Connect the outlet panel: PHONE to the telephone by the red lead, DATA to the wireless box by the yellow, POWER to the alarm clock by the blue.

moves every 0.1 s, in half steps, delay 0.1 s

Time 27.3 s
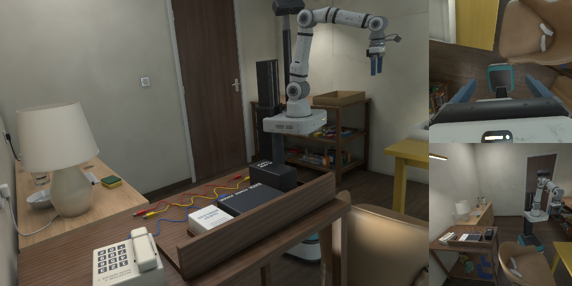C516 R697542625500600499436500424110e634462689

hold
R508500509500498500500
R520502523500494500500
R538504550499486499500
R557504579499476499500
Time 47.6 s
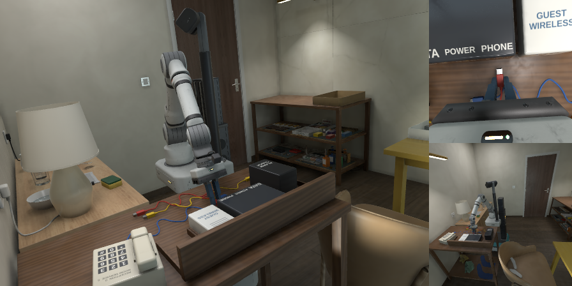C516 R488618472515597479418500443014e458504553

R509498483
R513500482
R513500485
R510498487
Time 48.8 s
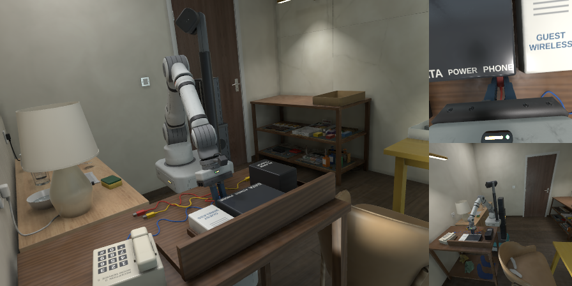C516 R493618465514597480418500443014e460508548

hold
hold
R503498494
R499500501
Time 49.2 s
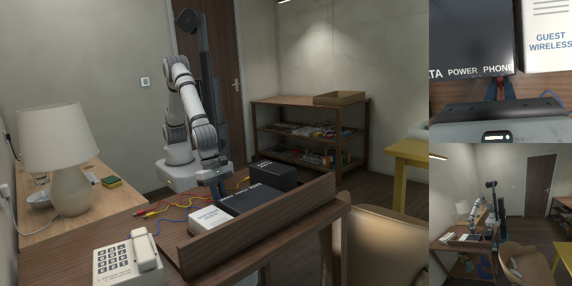C516 R493618465514597480418500443014e460508548

hold
hold
hold
R497500503500500500520
hold
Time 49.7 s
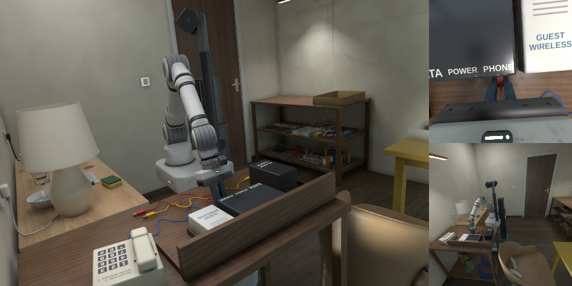C516 R493618465514597479418500443014e460507548

hold
R499498501
hold
hold
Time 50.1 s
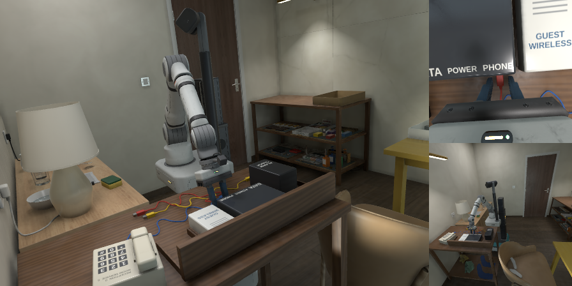C516 R492618465514597479418500443034e460507549

R494492500
R489480500
R470470501500514500500
R449470502500536500500
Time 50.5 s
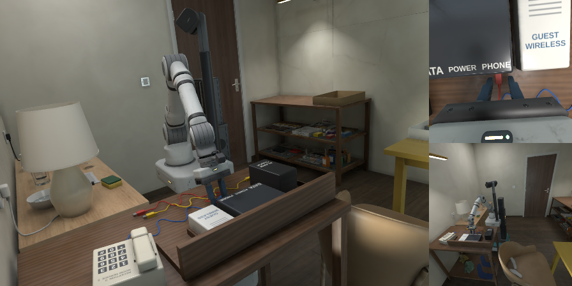C516 R491615465514597478418500443034e459506549

R429476505500556500500
R421484507500566500500
R421490507499568501500
R421494507499568501500
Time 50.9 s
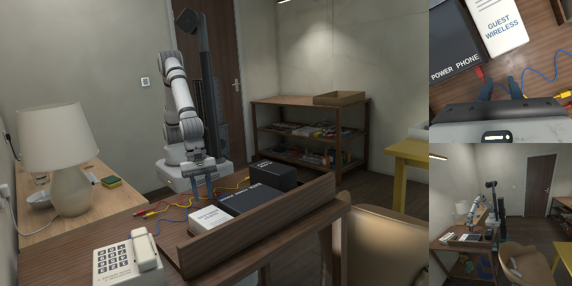C516 R476611466505597475402500479034e455502554

R421496507500568500500
R419498509500568500500
R421500510500568500500
R423500510500568500500
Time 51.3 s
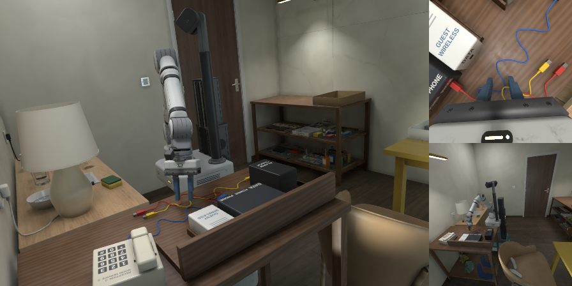C516 R460610468493596474404500526034e450500556

R425502509500568500500
R425504509501568501500
R431506509501564501500
R439508509500556500500
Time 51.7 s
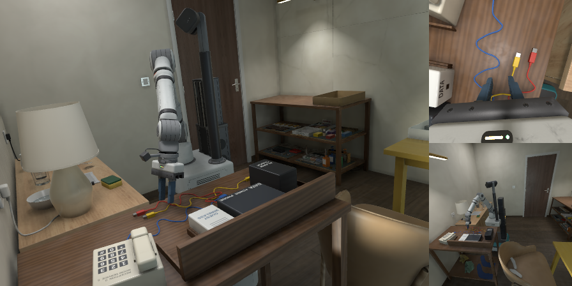C516 R445611470483597481427500568034e447500556

R455512508500544500500
R470512507500526500500
R483510503499512501500
hold
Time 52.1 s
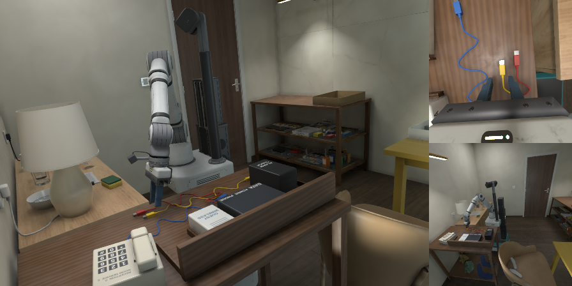C516 R436613471479597486447501585034e444501554

hold
hold
R492512497503500500500
R485524496
R482536493
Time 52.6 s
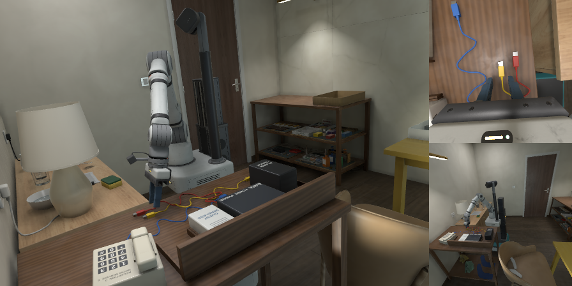C516 R435614471478597486448500585034e443502553

R486538494
R490532496
R496522499
R499510501
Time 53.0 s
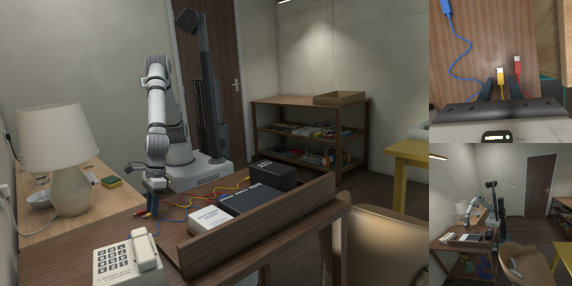C516 R432621470478597487448500585034e442505548

hold
R500500500
hold
R500500500500500500466
hold
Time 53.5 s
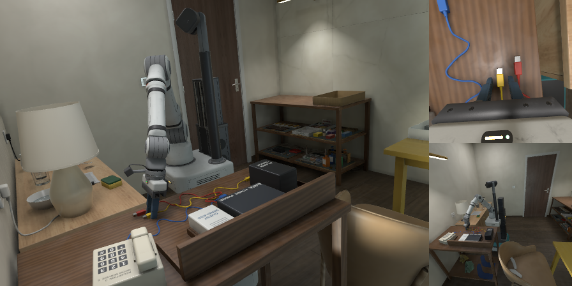C516 R432623470478597487448500585034e442506547

hold
hold
hold
hold
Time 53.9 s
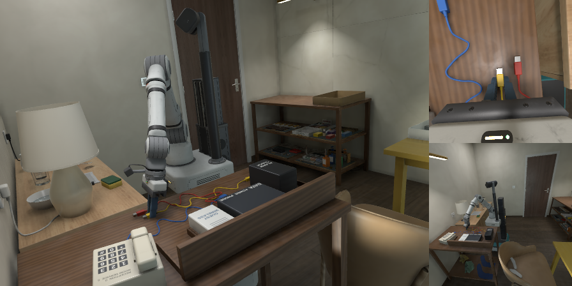C516 R432623470478597487448500585014e442506547

R501496499
R504482499
R511466494500496500500
R528454486500478500500
R546454478500458500500
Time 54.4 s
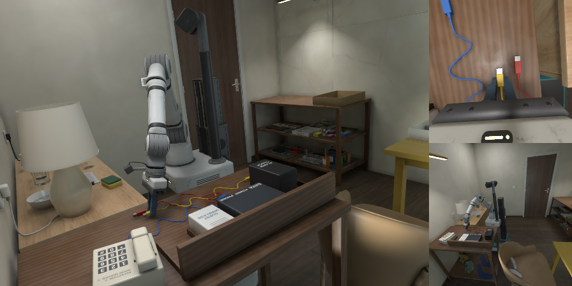C516 R433619470478597486447500585014e442504549

R556464474500442500500
R557476478500434500500
R554488481501430499500
R553494485501428499500
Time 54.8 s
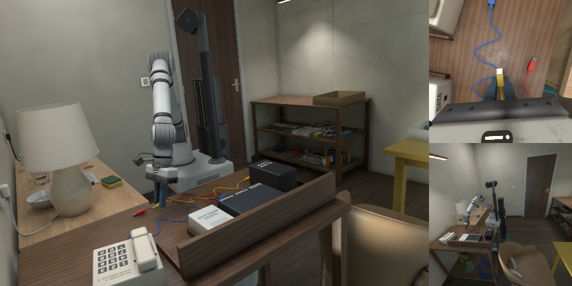C516 R443612465484597480420499560014e445502552

R551500489499428499500
R548504492499430499500
R545506495501430499500
R547508496501430499500
